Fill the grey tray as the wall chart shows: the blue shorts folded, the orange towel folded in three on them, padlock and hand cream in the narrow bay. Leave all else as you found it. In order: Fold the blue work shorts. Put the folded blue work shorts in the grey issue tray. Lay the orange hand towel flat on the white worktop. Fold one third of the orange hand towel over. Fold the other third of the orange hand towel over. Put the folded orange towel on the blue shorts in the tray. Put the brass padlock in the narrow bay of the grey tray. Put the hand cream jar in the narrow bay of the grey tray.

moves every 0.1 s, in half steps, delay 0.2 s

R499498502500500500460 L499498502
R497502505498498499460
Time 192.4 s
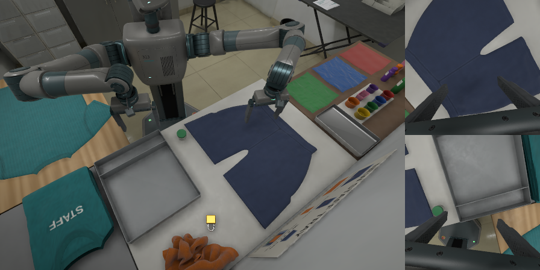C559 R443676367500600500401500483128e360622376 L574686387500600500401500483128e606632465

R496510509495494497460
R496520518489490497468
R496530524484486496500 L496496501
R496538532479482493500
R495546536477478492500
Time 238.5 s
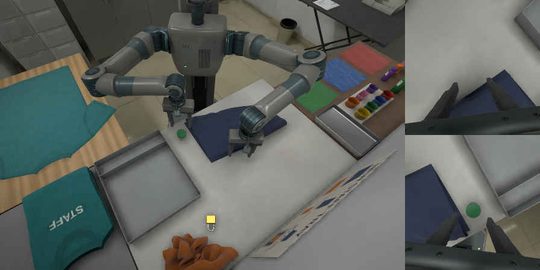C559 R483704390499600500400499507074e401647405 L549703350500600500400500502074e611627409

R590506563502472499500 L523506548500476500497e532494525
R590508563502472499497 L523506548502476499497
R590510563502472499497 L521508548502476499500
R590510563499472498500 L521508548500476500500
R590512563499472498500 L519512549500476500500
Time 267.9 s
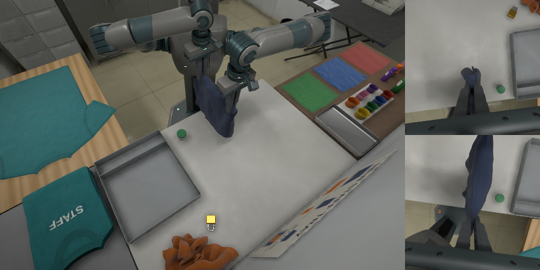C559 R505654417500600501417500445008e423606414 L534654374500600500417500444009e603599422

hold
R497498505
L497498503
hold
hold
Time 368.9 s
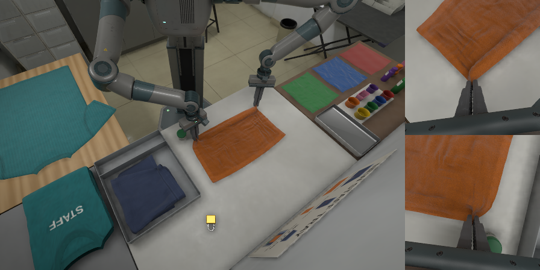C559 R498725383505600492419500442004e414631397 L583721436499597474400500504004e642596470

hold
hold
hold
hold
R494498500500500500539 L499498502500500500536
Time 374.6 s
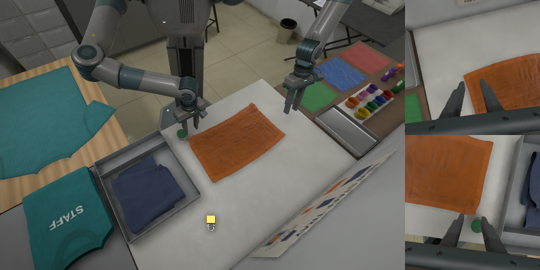C559 R494699379500600500417500444043e411614394 L608678392506596472412492454040e633556468

L546502502492464515500e531558554
L540508502494464516500e530564548
L531514500495466518500e529572544
L524518498495466518500e528582542
L515524494495468520500e527590536
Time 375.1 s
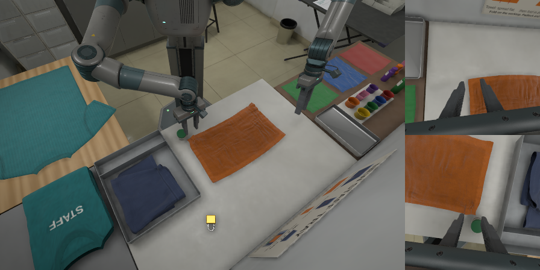C559 R494699379500600500417500444043e411614394 L619679392504595468427480434040e639565480

L506526490496468522500e522594529
L494530485497470526500e518596522
L484534479497472528500e514598515
L472534474497474528500e511606503
L462534467499476527500e506606492
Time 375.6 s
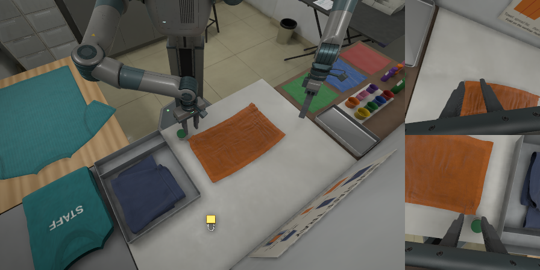C559 R494699379500600500417500444043e411614394 L622684390497594465449469420040e644581487

L449532458500478529500
L437534451500482529500
L429528445502484529500e491598459
L418520442502488529500e486592448
L410514435504490528500e481584437
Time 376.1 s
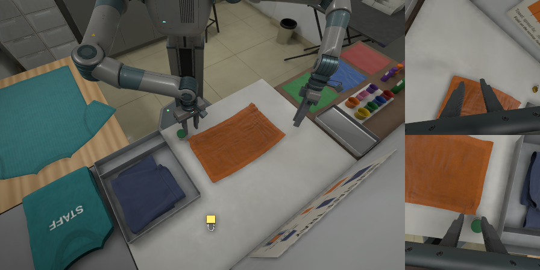C559 R494699379500600500417500444043e411614394 L615691383484592463470460413040e645601486

L402506431503494526500e476576428
L395500427503496526500e472568421
L389494427504500524500e466562414
L381492429506504521500e462552405
L372496433507510517500e455544396
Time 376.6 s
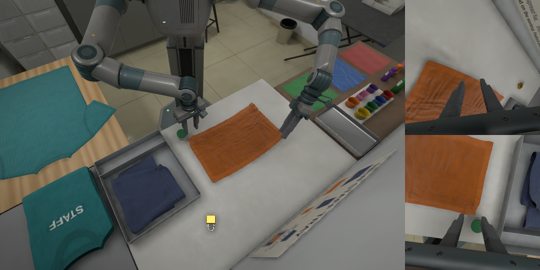C559 R494699379500600500417500444043e411614394 L597695369468588464485458411040e641618474

L363504440508516514500e447540388
L357510448510524508500e439534382
L354514457511530503500e431522376
L356514465510534499500e424512374
L361510470509536495500e418502375
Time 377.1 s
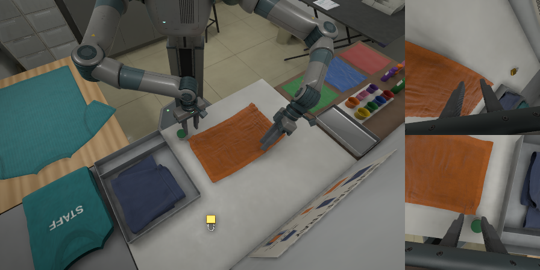C559 R494699379500600500417500444043e411614394 L570695355455585472483461409040e632627453

L368502474508538492500e415490380
L380494477507536488500e415474384
L393486480506534486500e414462391
L408482482505532482500e412458398
L421476484505532480500e412452406
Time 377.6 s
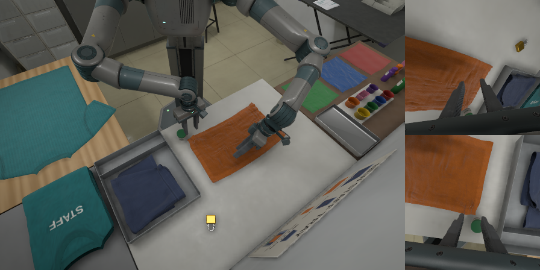C559 R494699379500600500417500444043e411614394 L542698348453588490459469414040e616627429

L433472483504530478500e415446417
L444468484504528476500e415442424
L454464482501524475500e417436431
L462460481499522475500e419434437
L470458481499520475500e426434450
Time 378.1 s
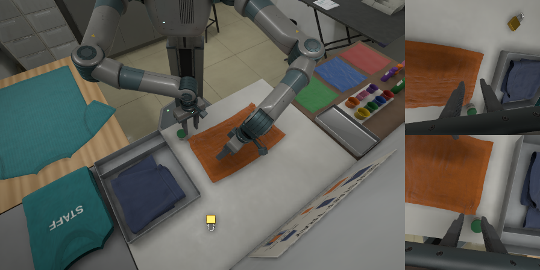C559 R494699379500600500417500444043e411614394 L526694344465594503437479425040e600616410

L476458482498520476500e425436452
L483456482498518476500e429440459
L486454481498514478500e432442465
Re502500499 L491454482498512478500e436444472
L493456483497510480500e442446477
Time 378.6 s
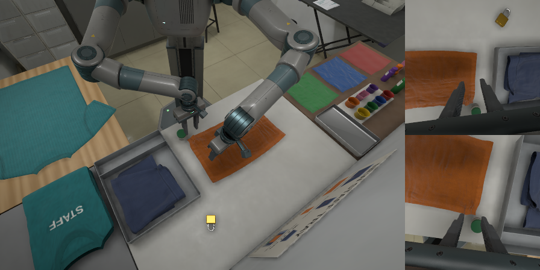C559 R494699379500600500417500444043e411614394 L520686340482598507424491436040e585602400

L496458485497510480500e445456480
L496460486495508483500e452458484
L496462486496508485500e455468485
L499466490496506486500e462470490
L500472492497506490500e464474489
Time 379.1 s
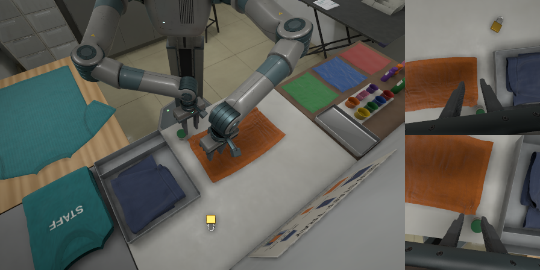C559 R494699379500600500417500444043e411613394 L519677336497600506419501442040e575591396

L500476494498504492500e471482491
L499482496498502494500e478490494
L499486498e484496496
hold
L499496502499500498500
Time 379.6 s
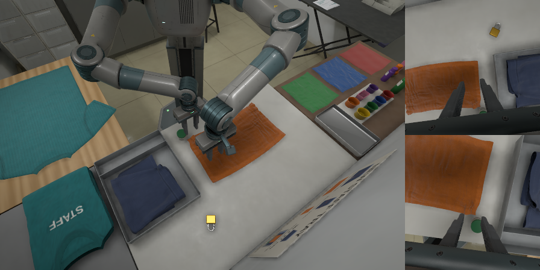C559 R493699379500600500417500444043e411613394 L519672334504600504417506445040e570584395

hold
hold
L499498502
hold
hold
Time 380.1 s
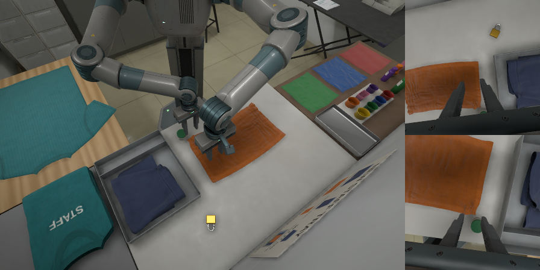C559 R493699379500600500417500444043e411613394 L519671334506600504417507445040e569584395

L499502502
Re502510499 L499506502e493516496
R499496502e502512499 L499512502e493522496
Re501514498 L499518502e493528498
Re501514498 L499524502e493534498
Re501516498 L499530502e493540498
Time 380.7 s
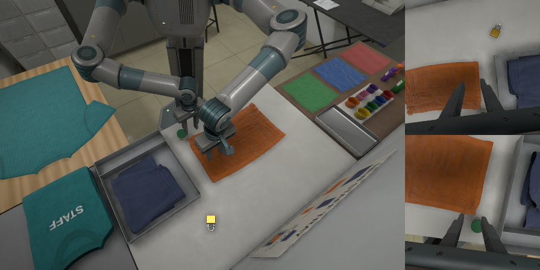C559 R493699379500600500417500444043e411614394 L519673334506600504417507445040e569585395

Re499518498 L499534504e493544498
Re499518498 L499540504e493548498
Re499520498 L499544504e493552498
Re499522498 L499546502e491556496
Re499524498 L499550502e491558496
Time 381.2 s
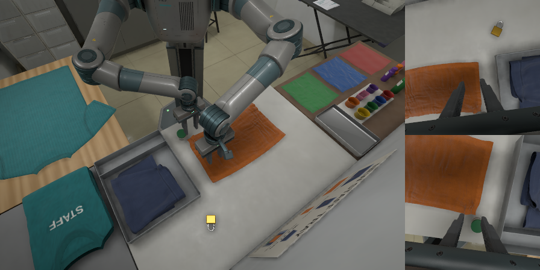C559 R493699379500600500417500444043e411617393 L519680334506600504417507445040e569592395

Re499526498 L499552502e491562496
Re499526498 L499554502e493564496
Re502524499 L499556502e493564496
Re502524499 L499556502e493562496
Re502524499 L499556502e493562496
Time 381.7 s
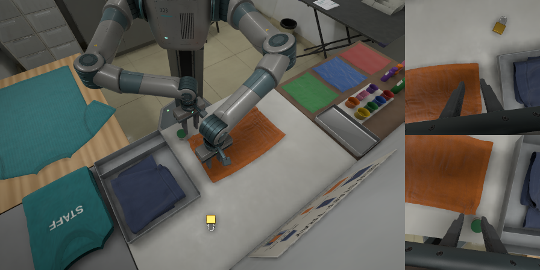C559 R494698379501600500417500444043e410621393 L519691334506600504417507445040e569603395

Re502524499 L499556502e491560496
Re502524499 L499554502e493562496
Re502524501 L499552502e493558496
Re502522501 L499546502e493554498
Re502524501 L499542502e493552498
